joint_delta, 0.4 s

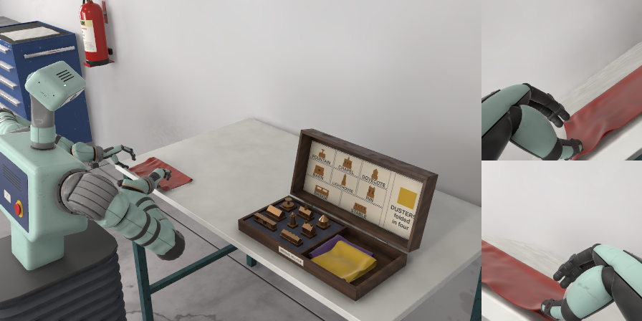R joints 49 15 -63 108 -5 -81 112, 492 108 38, 54 44 -72, 80 1 61, 27, tips 13 19 104, 18 59 105, 3 59 106. L joints 14 91 -38 123 -31 -36 143, 491 337 36, 58 -26 -77, -80 1 -60, 28, tips 13 -19 105, 17 -59 105, 4 -60 105. Torso joints 202. Base. Camera -414 -1411 953, 58 69 -43, 76 -66 -3

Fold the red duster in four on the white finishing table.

R480494490542501456497501t500499500i500500500m500500500 L441539529541476467551501t500500500i500500500m500500500
